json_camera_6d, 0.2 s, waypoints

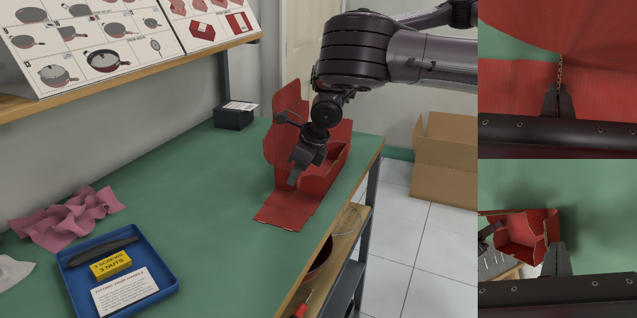R 285 -124 1152, -31 95 -8, 41 21 89, 0. L 135 52 942, -28 77 57, 46 -41 78, 2. Base. Camera 512, -5 -89 -44
{"right": {"position": [0.285, -0.124, 1.152], "rotation": [-0.859, -0.245, 0.450, 0.406, 0.212, 0.889], "gripper": 0.000}, "left": {"position": [0.135, 0.052, 0.942], "rotation": [-0.841, -0.484, 0.241, 0.462, -0.413, 0.784], "gripper": 0.002}, "base": [0.000, 0.000, 0.000]}

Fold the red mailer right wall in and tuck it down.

{"right": {"position": [0.265, -0.126, 1.112], "rotation": [-0.858, -0.251, 0.449, 0.401, 0.219, 0.889], "gripper": 0.005}, "left": {"position": [0.136, 0.057, 0.944], "rotation": [-0.844, -0.472, 0.254, 0.467, -0.414, 0.781], "gripper": 0.000}, "base": [0.000, 0.000, 0.000]}
